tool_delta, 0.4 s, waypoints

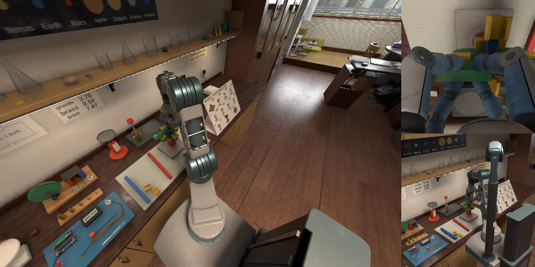R -173 561 624, 0 100 -1, -99 0 -12, 26, tips 0 -23 156, 23 0 157, 0 22 157, -23 0 156. Base. Camera 777, 0 72 69, 100 0 0

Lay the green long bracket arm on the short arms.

R500500509500500500485t500524487i463500476m500462474r537500476 B500500500
